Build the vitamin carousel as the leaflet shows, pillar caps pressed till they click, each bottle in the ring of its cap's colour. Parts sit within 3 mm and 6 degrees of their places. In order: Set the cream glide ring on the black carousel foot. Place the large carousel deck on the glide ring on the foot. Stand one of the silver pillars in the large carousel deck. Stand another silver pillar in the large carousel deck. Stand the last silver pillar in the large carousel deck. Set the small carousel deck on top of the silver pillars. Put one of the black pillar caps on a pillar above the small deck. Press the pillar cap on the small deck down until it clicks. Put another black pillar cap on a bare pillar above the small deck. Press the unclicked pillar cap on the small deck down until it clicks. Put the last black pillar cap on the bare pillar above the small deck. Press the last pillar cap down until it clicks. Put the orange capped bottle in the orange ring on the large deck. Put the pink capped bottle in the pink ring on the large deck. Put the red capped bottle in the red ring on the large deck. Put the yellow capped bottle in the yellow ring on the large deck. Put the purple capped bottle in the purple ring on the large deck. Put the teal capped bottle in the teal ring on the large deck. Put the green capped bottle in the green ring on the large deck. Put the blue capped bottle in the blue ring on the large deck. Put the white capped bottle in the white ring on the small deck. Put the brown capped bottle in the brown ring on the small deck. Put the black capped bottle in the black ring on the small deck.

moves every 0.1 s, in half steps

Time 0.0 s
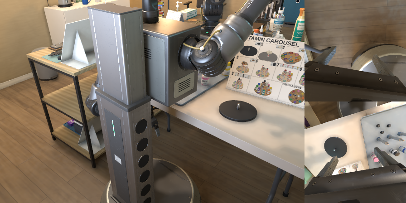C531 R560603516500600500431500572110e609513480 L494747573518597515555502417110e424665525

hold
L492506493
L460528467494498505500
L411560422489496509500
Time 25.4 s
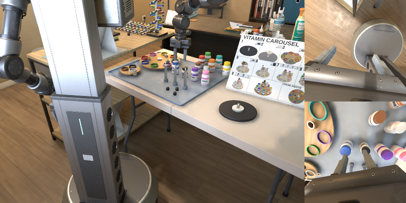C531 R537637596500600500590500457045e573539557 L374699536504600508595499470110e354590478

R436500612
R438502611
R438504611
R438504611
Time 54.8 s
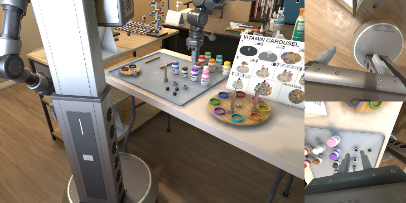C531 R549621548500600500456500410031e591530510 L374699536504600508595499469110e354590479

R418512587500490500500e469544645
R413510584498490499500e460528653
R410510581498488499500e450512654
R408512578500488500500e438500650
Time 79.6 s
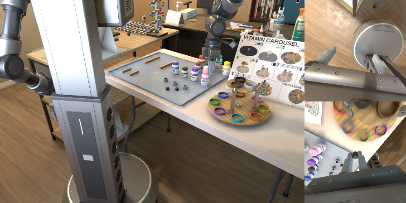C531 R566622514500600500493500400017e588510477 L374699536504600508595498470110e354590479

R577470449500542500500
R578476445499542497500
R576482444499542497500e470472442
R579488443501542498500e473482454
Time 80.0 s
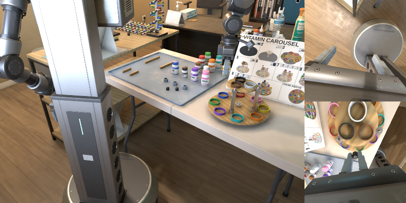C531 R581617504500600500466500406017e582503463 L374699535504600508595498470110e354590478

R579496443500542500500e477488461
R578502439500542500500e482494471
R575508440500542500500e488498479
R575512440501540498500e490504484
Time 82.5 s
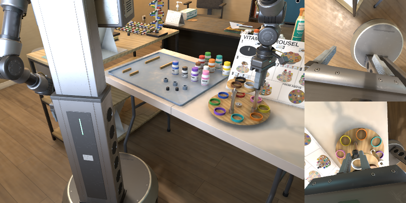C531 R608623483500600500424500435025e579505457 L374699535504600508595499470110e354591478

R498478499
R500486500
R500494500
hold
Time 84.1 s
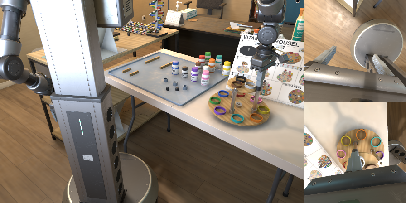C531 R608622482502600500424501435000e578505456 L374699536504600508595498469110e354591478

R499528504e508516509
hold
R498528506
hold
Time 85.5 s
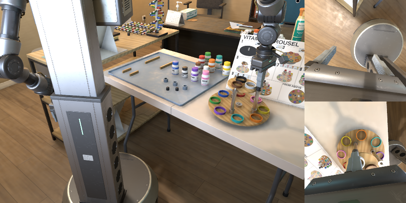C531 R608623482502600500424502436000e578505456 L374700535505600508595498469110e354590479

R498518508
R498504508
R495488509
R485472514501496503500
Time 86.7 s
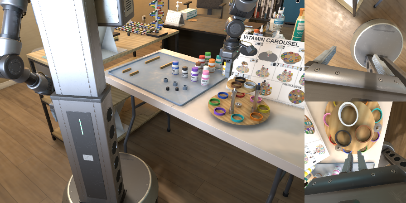C531 R579622507500600500448500415022e582505464 L374699535504600508595499470110e354590479

R411538577500472500500
R413542576500472500500
R413544576500470500500
R413548576500470500500
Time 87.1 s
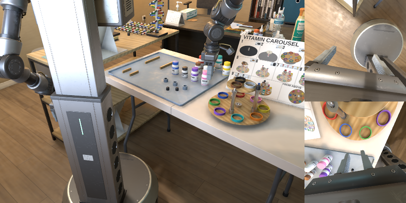C531 R563630521501600500465500406033e590514484 L374699535504600508595499469110e354590479

R414548574500470500500
R414552574499470502500
R416552574499470502500
R418556575500472500500
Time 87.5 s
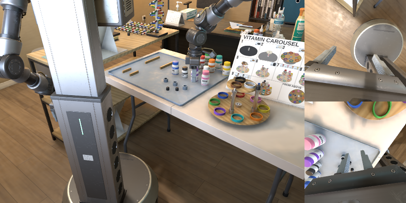C531 R546640535500600500484500401033e591527511 L374699535504600508595499469110e354590479

R421556572500472500500
R424554568500474500500
R431548560500474500500
R448538546502480501500
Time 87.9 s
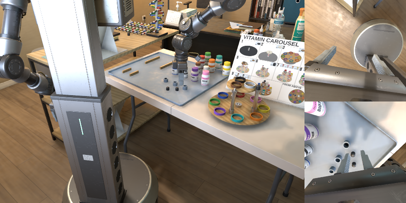C531 R532650547500600500502500400033e583541534 L374699536504600508595498470110e354590479

R468526528502488501500
R486514512
R494506505500498500500
hold
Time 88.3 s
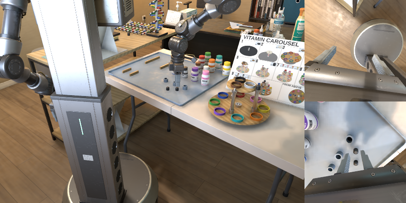C531 R529653550500600500505500400033e580545540 L374699535504600508595499469110e354590479

R500500500
hold
R501504498
R499510497
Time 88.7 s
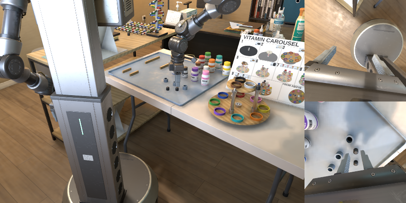C531 R529653550500600500505500400033e580545540 L374699536504600508595498470110e354590479

R499520497
R499532497
R499534497
R500528500
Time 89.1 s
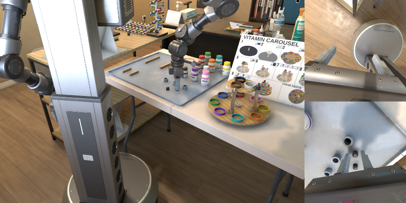C531 R529658549500600500505500400033e579548539 L374699536504600508595498470110e354590479

R500516500
hold
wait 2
R500500500500500500474
hold
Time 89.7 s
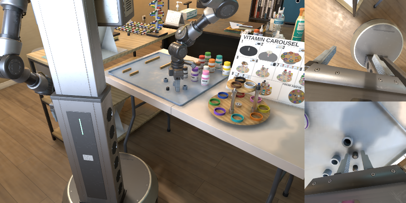C531 R529660549500600500505500400033e578550539 L374699535504600508595498470110e354590479

hold
hold
hold
hold
R504494495500498500500e503492503
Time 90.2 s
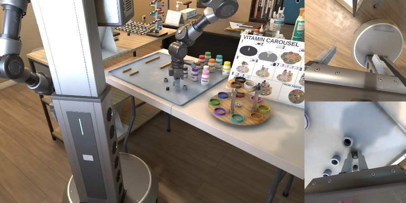C531 R529660550500600500505500400017e578550539 L374699536504600508595498470110e354590479

R508486488500496500500
R520472471500488500500
R535458448500480500500
R549446430500472500500
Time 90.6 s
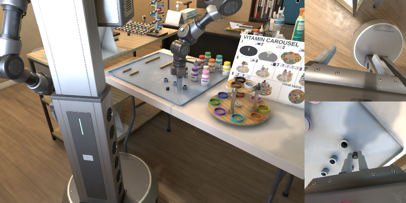C531 R531657546500600500510500401017e582545535 L374699536504600507595498470110e354590479

R557438419499470502500
R559436414499468502500
R561438412500466500500
R563438413500466500500
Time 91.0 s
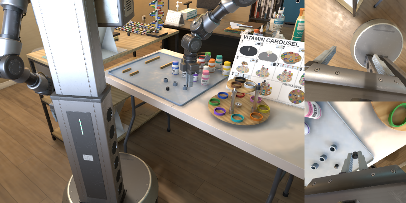C531 R544644529500600500533500405017e590532513 L374699535504600508595499469110e354590479

R565438412500466500500
R565442413500466500500
R568442410500464500500
R567446412500464500500
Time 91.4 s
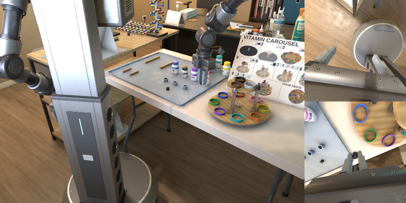C531 R555634514500600500551500414017e590515485 L374699535504600508595499470110e354590479

R569448413500466500500
R572452411500466500500
R576454413500466500500
R576462413500466500500
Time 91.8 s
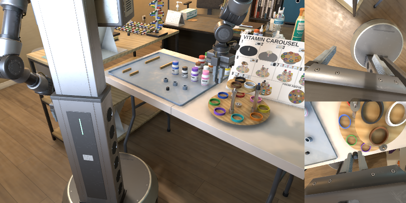C531 R570623495500600500571500429017e582499464 L374699535504600508595498470110e354590479

R572472418501468498500
R559488431499474497500
R539504456498484499500
R519512479500492500500
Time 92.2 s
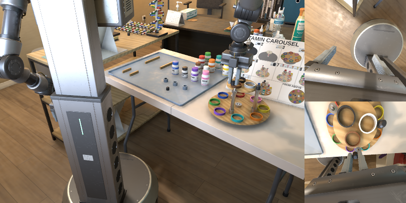C531 R582620482500600500582500442017e577492458 L374699535504600508595498470110e354590479

R509510492
hold
hold
R497500501
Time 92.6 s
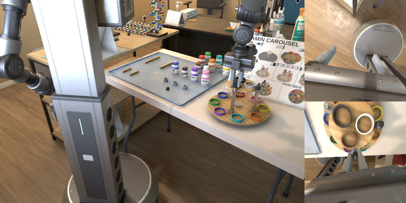C531 R583621481500600500583500443017e577493458 L374699536504600508595499470110e354590479

hold
hold
hold
R497500501
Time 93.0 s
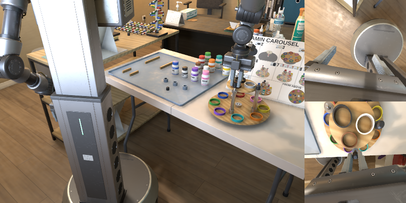C531 R583621481500600500582500443017e577493458 L374699535504600508595499469110e354590479

hold
hold
hold
R502504501
R504508501
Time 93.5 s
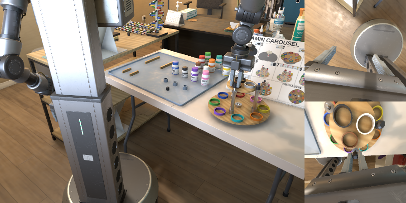C531 R583621481500600500582500443017e578493458 L374699535504600508595498469110e354590479

R504512501
R502514501
R502516501
R500514500500500500510
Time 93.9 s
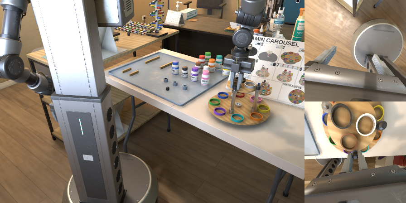C531 R583624482500600500582500443017e579495460 L374699535504600508595498469110e354590479

R500510500500500500508
hold
hold
hold
R498492499
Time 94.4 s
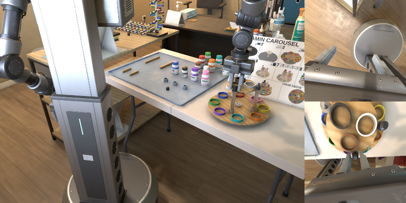C531 R583625482500600500582500443025e579496460 L374699535504600508595498470110e354590479

R498484499
R498478499
R500478500
R500486500
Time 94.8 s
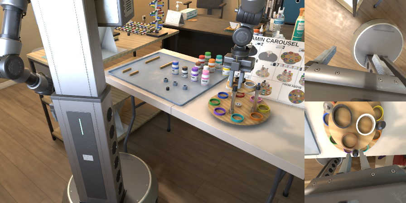C531 R583622481500600500582500443025e578493459 L374699535504600508595498470110e354590479

hold
hold
R500500500500500500475
hold
hold
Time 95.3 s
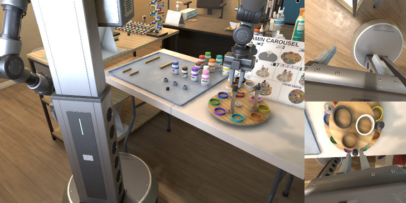C531 R583621481500600500582500443024e578493459 L374699536504600508595499470110e354590479

hold
hold
hold
hold
R500504500
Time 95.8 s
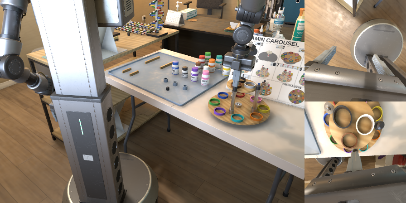C531 R583621481500600500582500443000e578493459 L374699535504600508595498470110e354590479

R500508500
R499514502
R500514500
R502518501
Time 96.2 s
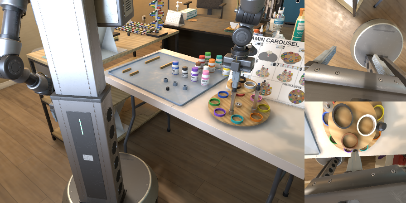C531 R583622481500600500582500443000e578494459 L374699535504600508595498469110e354590479

R504520501500500500500e505520504
R503524503
R505530504
R507534504
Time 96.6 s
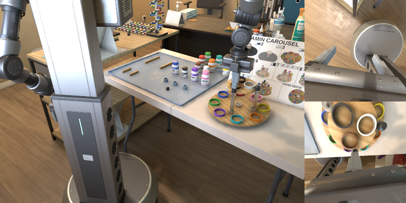C531 R582623480501600500582499443000e578495459 L374700535505600508595498469110e354590479

R508536507
R508538507
hold
hold
hold
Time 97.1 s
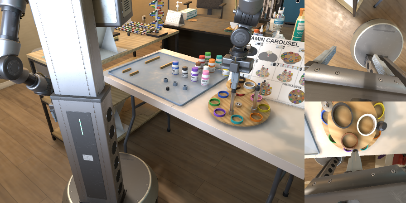C531 R582623480501600499582499443000e579495459 L373700536505600508595498469110e354590479

R512528508
R512518508
R510502507
R508488509
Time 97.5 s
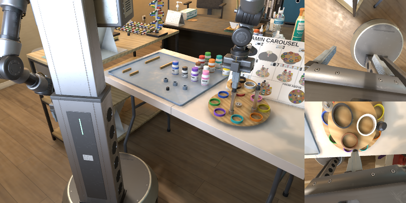C531 R583622481500600500582500443000e578494459 L374699535504600508595498470110e354591478

R503478511
R490474518
R472480542
R459492563
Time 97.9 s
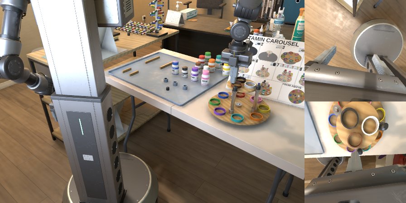C531 R581619485500600500582500443000e578492459 L374699535504600508595498470110e354590478

R450506587e528532536
R444512600500500500533
R436516604
R430520602
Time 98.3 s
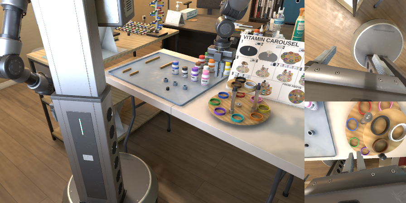C531 R569621504500600500582500443018e584499468 L374699535504600508595499470110e354590478

R428526597
R426530596
R423536591
R421540586
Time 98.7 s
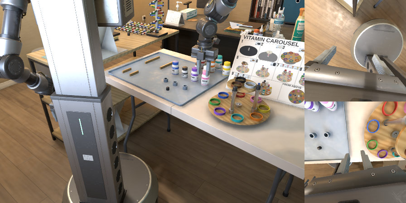C531 R555626522500600500582500443033e591514488 L374699535504600508595499469110e354590479

R419546579
R417550579
R417552572e480592638
R415556570
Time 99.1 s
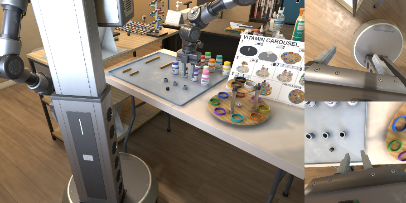C531 R539636536500600500582500443033e590532512 L374699535504600508595499469110e354590479

R415560564
R414562561
R417560556
R426556550
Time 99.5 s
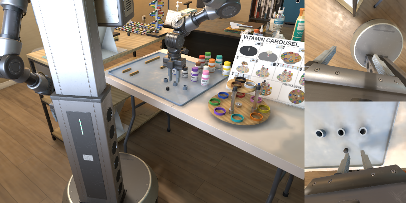C531 R523647548500600500582500443033e580548535 L374699536504600508595498470110e354590479

R447542536
R466528523
R486514512
R495506503
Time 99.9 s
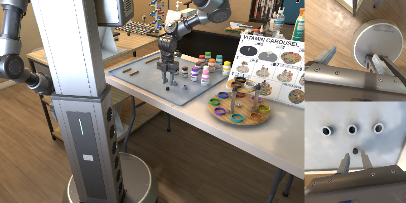C531 R517653552500600500582500443033e573556544 L374699536504600508595498470110e354590479

hold
hold
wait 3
R501498498
hold
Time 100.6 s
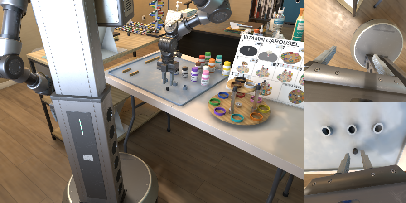C531 R517652552500600500582500443033e573556543 L374699536504600508595498470110e354590479

hold
hold
R500508500
R500516500
R498528499e494512500
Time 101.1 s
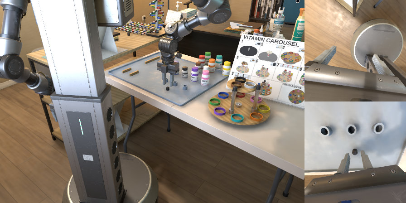C531 R517654552500600500582500443033e573556543 L374699536504600508595498470110e354590479

R498534499e492514500
R498532499
R500524500
hold
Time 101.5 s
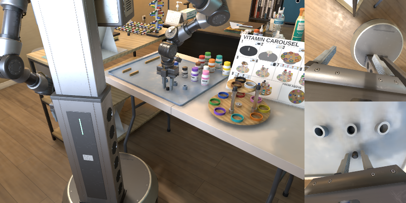C531 R517660552500600500582500443033e572559543 L374699535504600508595498470110e354590479

R500504500
hold
R498500499500500500474
hold
R500500500
hold
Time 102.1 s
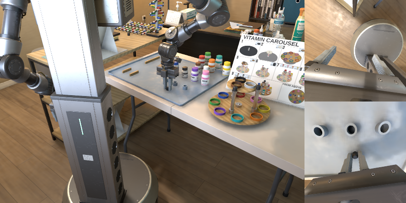C531 R516660551500600500582500443017e572559542 L374699536504600508595498469110e354590479

hold
hold
R500498500
R509492497500496500500
R522482490500492500500
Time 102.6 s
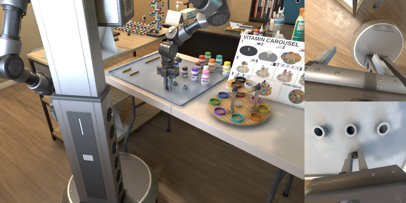C531 R518659551500600500583500444017e572559542 L374699536504600508595498470110e354590479

R546468479500486500500
R569454467499480502500
R586444460499476502500
R595440457500472500500
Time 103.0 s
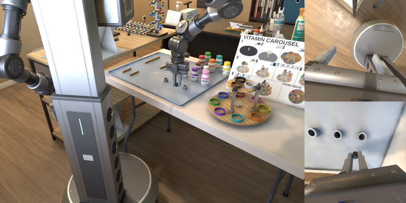C531 R531650545500600500590500456017e581549532 L374699536504600508595498469110e354590479

R598440455500472500500
R600442454500470500500
R598442453500470500500
R600444450500470500500
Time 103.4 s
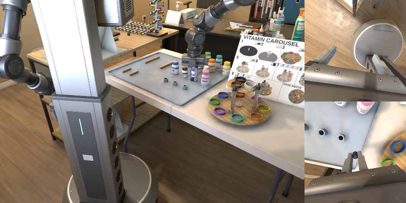C531 R550639537500600500597500474017e590532512 L374699536504600508595498470110e354590479

R600446450500472500500
R600448448500472500500
R598450447500470500500
R599450445500470500500
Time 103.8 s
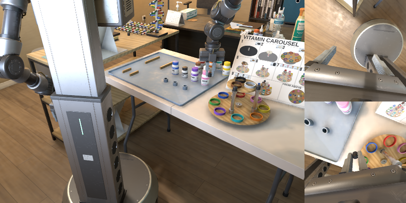C531 R566631528500600500600500491017e591516492 L374699535504600508595498470110e354590479

R599452445500470500500e482440410
R599454445500472500500e478450422
R593462445500474500500e479460435
R586470447500476500500e481468452
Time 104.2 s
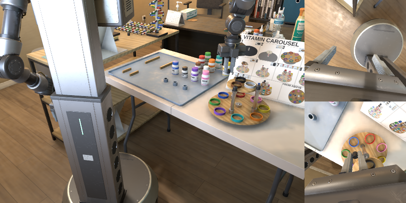C531 R585622517499600500600501509017e588506476 L374699535504600508595498470110e354590479

R562488463501482498500e488484471
R539504477499488497500
R515508492
R505506497
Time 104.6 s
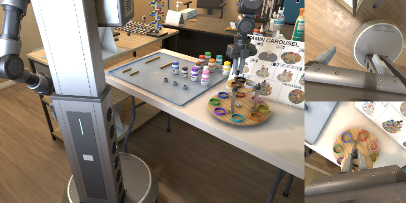C531 R594621512500600500598500518017e586504473 L374699536504600508595499470110e354590478

R500500500500500500500
hold
hold
R498504499
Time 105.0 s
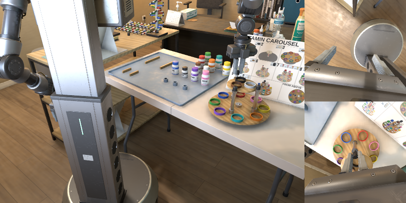C531 R594621512500600500598500518017e586504473 L374699535504600508595498469110e354590478

R497510501
R497512501
R499512502
R500514500
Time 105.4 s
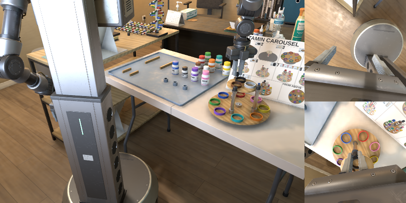C531 R594623512500600500598500518017e587505474 L374699536504600508595498469110e354590478

R500514500502500501510
R500510500502500501508
hold
hold
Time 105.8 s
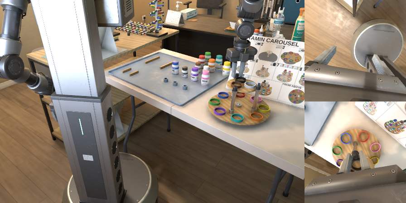C531 R594625512500600500598500518025e587506475 L374699536504600508595499469110e354590478

hold
R498492499
R500484500
R500476500
